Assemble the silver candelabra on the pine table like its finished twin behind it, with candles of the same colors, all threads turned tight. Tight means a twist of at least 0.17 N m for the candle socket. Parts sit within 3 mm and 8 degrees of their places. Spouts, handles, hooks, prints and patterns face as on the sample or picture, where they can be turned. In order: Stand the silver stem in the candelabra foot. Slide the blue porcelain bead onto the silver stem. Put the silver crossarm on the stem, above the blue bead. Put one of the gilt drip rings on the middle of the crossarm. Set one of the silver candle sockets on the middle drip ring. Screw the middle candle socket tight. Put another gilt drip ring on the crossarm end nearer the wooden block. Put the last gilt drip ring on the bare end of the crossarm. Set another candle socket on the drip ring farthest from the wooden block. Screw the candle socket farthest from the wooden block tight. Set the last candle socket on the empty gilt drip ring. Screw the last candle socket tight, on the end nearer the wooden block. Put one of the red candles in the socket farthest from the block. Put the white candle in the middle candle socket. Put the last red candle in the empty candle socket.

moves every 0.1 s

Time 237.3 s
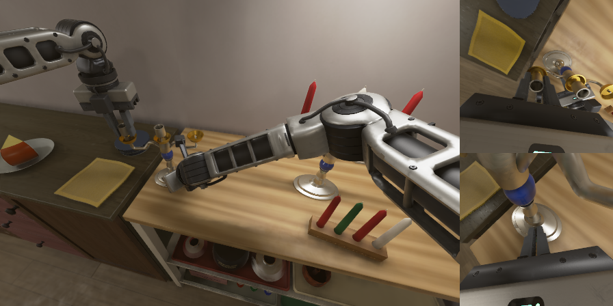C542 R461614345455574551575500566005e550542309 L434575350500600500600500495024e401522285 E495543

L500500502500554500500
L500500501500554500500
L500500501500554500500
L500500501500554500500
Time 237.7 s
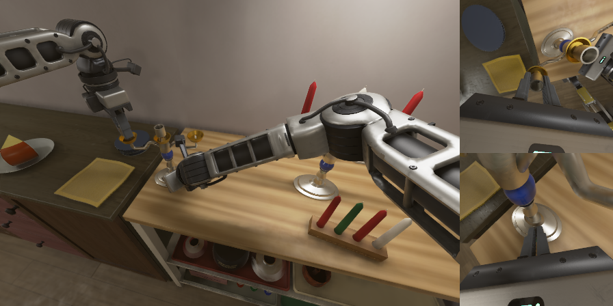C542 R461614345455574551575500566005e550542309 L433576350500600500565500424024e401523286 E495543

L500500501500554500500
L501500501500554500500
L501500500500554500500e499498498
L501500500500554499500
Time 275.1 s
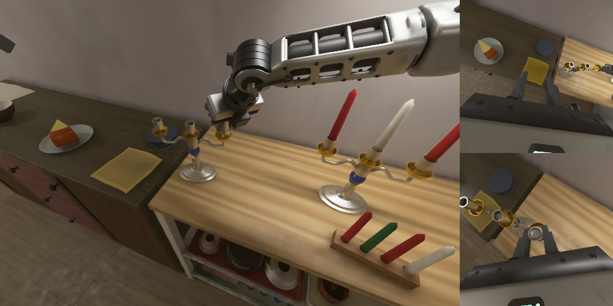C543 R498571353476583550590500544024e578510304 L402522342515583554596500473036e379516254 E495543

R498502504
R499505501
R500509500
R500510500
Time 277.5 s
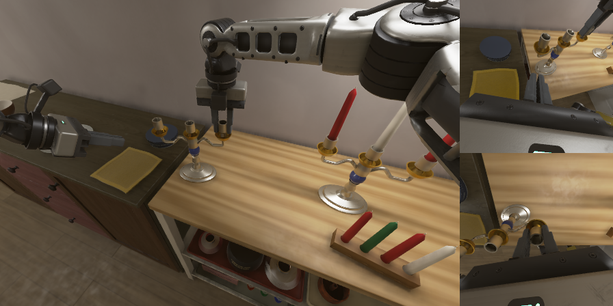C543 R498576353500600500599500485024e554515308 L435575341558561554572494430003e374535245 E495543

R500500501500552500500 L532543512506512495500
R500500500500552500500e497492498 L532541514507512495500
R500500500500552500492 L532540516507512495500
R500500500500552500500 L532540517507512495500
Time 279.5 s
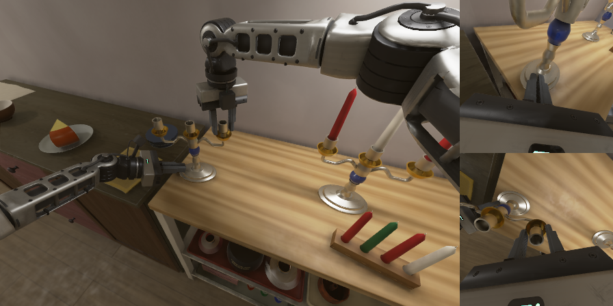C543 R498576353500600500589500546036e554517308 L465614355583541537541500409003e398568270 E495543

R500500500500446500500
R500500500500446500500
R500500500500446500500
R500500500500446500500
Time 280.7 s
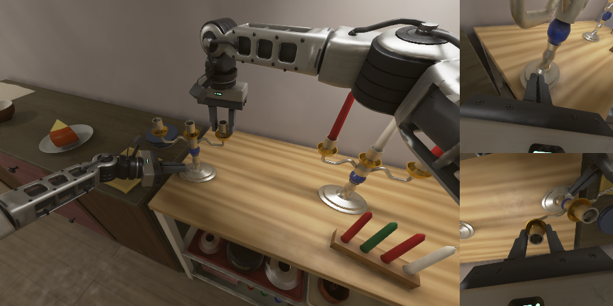C543 R498576353500600500405500530036e555521309 L465614355583541537541500409003e398568270 E495543

R500500500500446500500
R500500500500446500500
R500500500500446500500
R500500500500459500500
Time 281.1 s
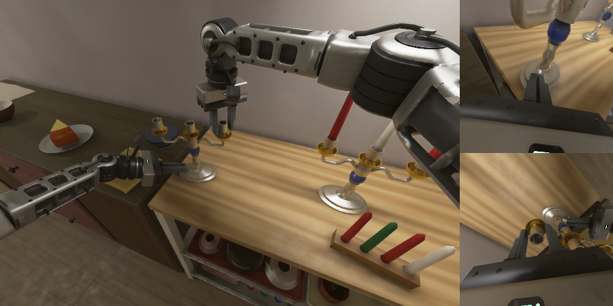C543 R498576353500600500417500444036e555522309 L465614355583541538541500409003e398568270 E495543

R500501500500480500500
hold
R500500500
hold
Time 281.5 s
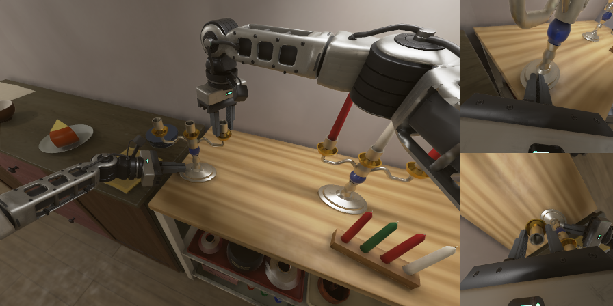C543 R498576353500600500423500436036e555523309 L465614355583541538541500409003e398568270 E495543

R500499500500513500483 L500501500
R500500500500534500500e498494500 L500503500
R500500500500549500500 L500504500
R500500500500553500492 L500504500
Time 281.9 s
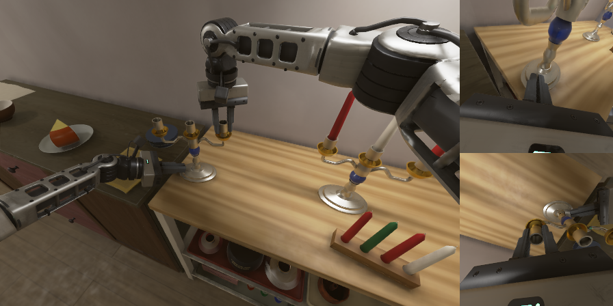C543 R498576353500600501401500485024e555521309 L465615356583541538541500409003e398568270 E495543

R500500500499554500500 L500505499
R500500500499554500500
R500500500500554500500
R500500500500554500500
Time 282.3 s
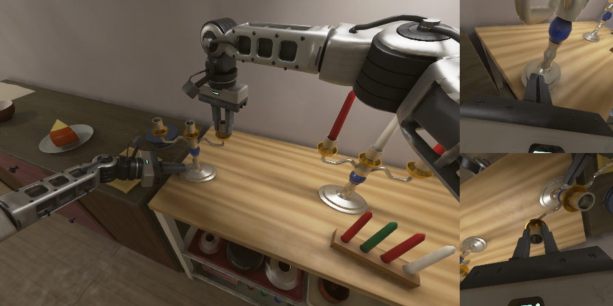C543 R498576353500600501422500562024e555520309 L465615356583540538541500409003e398568270 E495543

R500500500499554500500
R500500500500553500500
R499500500500553500500
R500500500500554501500
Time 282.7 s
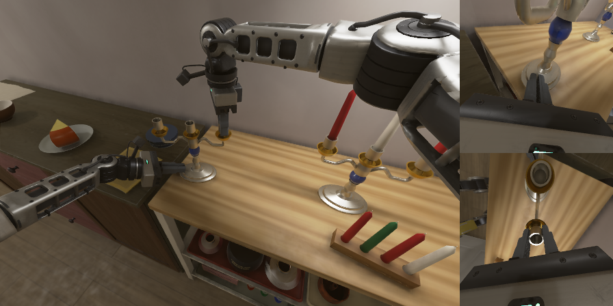C542 R498576353500600500491500600024e554519309 L465615356583540538541500409003e398568270 E495543

R500500500500554501500
R499500500500554500500
R499500501500546500500
R499500501500531501500e500495499
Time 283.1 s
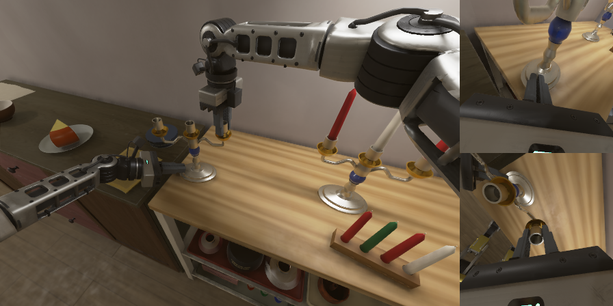C542 R498576353500600500559500581024e554518309 L465615355583540538541500409003e398568270 E495543

R499500501500521501500
R499500501500518500500
R499500501500518500500
R499500501500518501500
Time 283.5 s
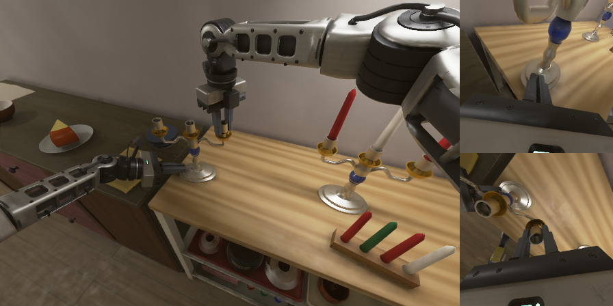C542 R498576353500600500577500563024e554517309 L465615355583540538541500409003e398568270 E495543

R499500501500526500500
R499500501500540500500
R499500501500550501500
R499500500500553500500
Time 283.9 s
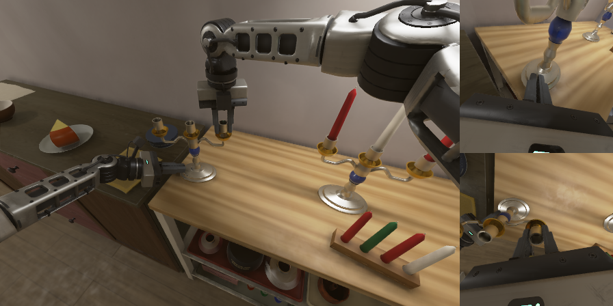C542 R498576353500600500600500502024e554516308 L465615355583540538541500409003e398568270 E495543

R499500500500553500500
R499500500500554500500
R499500500500554500500
R499500500500554500500
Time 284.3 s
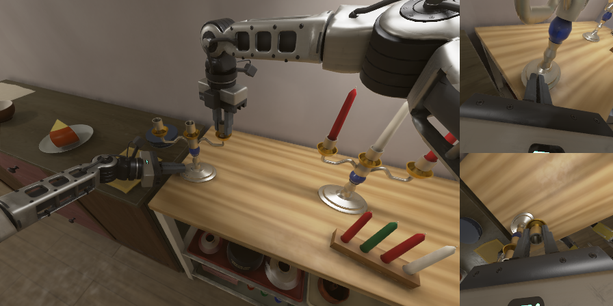C543 R498576353500600500577500436024e553514308 L465615355583540538541500409003e398568270 E495543

R500500500500554500500e498492498
R500500500500554500500
R500500500500545500500
R500500500500531500500
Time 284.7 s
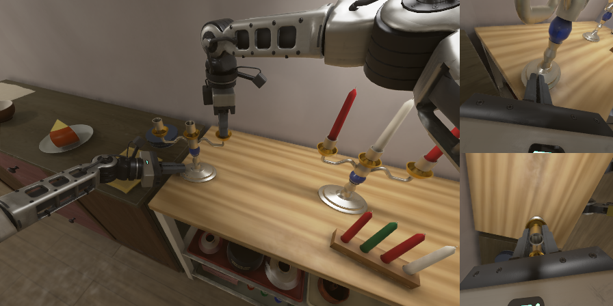C543 R498576353500600500506500400024e553512307 L465615355583540538541500409003e398568270 E495543

R500500500500521500500
R500500500500518500500
R500500500500518500500
R500500500500518500500
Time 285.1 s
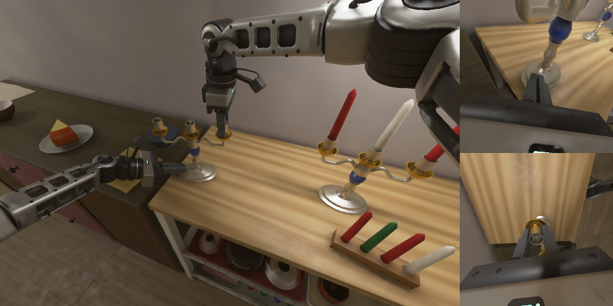C543 R498576353500600500477500403024e552511307 L465615355583540538541500409003e398568270 E495543

R500500500500501500512
R500500500500472500500
R500500501500453500500
R500500501500447500500
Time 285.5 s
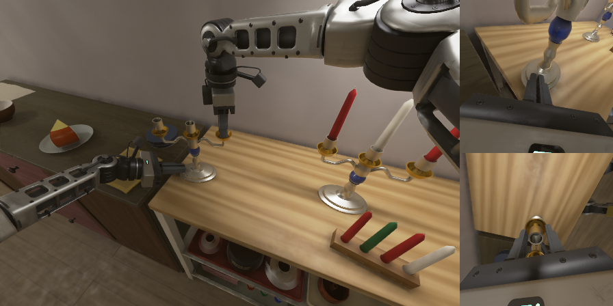C542 R498576353500600500522500402036e553512307 L465615355583540538541500409003e398568270 E495543

R500500501500446500500
R500501501500446500500
R500501501500446500500
R500501500500446500500
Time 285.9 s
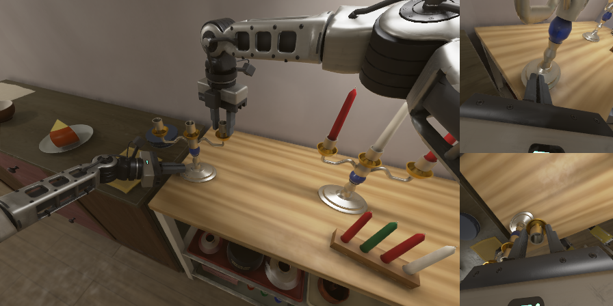C542 R498576353500600500581500441036e553515308 L465615355583540538541500409003e398568270 E495543

R500500500500446500500
R500500501501446500500
R500500501500446500500
R500501500500446500500
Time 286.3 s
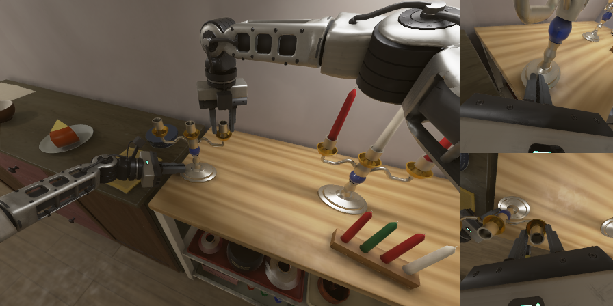C542 R498576353500600500598500519036e554517309 L465615355583540538541500409003e398568270 E495543

R500501500500446500500e501500500
R501500501500446500500
R500500501500446500500
R500501500500446500500
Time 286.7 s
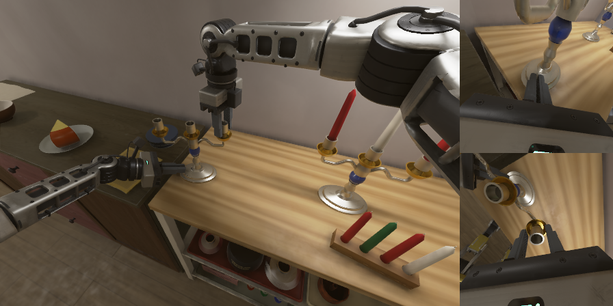C542 R498576353500600500544500590036e554518309 L465615355583540538541500409003e398568270 E495543

R500500500500446500500
R500500501500446500500
R500501501500454500500
R500501501500469500500
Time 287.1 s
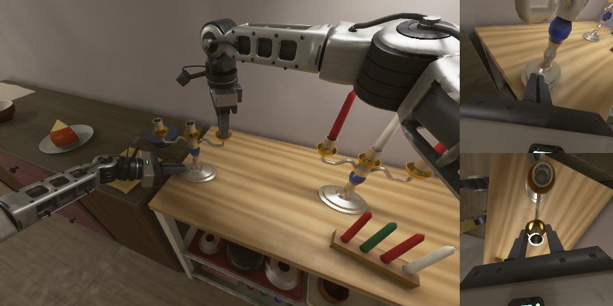C542 R498576353500600500474500596036e555520309 L465615355583540538541500409003e398568270 E495543

R500500500500479500500
R500500500500482500500
R500501500500482500500
R500501501500482500500
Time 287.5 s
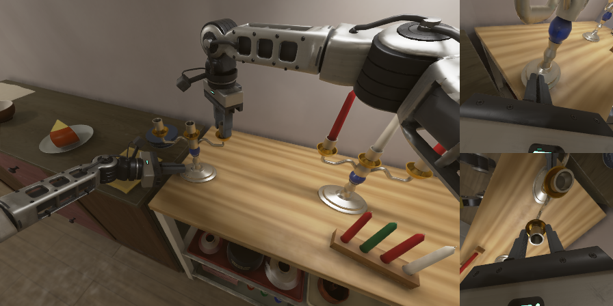C542 R498576353500600501451500587036e555520309 L465615355583540538541500409003e398568270 E495543

R500500501500474500500
R500500500500460500500
R500501500500458500500
R500501500499469500500
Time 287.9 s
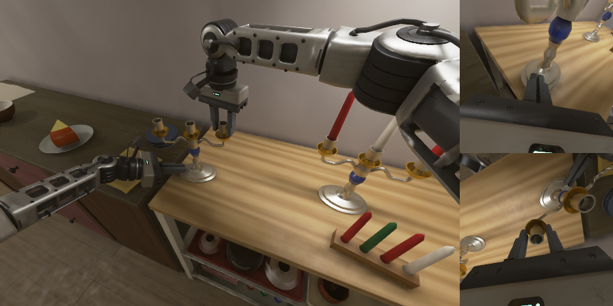C542 R498576353500600500411500546036e555521309 L465615355583540538541500409003e398568270 E495543

R500500501500479500500
R499500501500482500500
R500500501500483500500
R500500500500483500500
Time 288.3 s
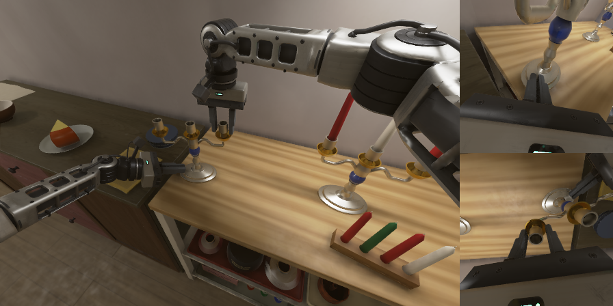C542 R498576353500600500403500523036e555522309 L465615355583540538541500409003e398568270 E495543

R500500500500474500500
R500501500500459499500
R500501501500450499500
R500501501500447500500
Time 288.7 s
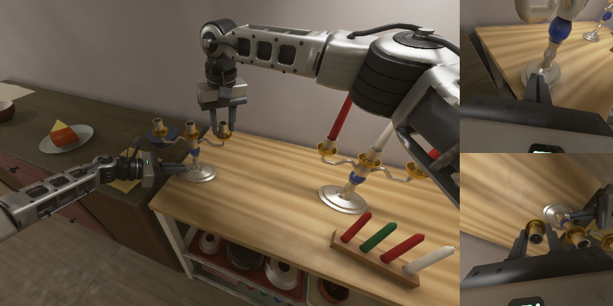C542 R498576353500600500409500459036e555522310 L465615355583540538541500409003e398568270 E495543

R500500501500458500500
R500500500500480500500
hold
hold
hold
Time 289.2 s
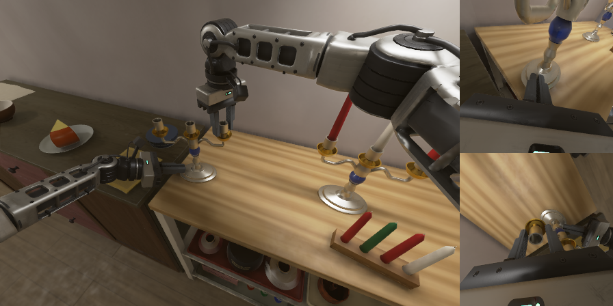C542 R498576353500600500424500435036e555523310 L465615355583540538541500409003e398568270 E495543

R500501501500523500483
R500501501500545500500e500496499 L501506499
R500500500500553500500
R500500500500554500500 L501507500
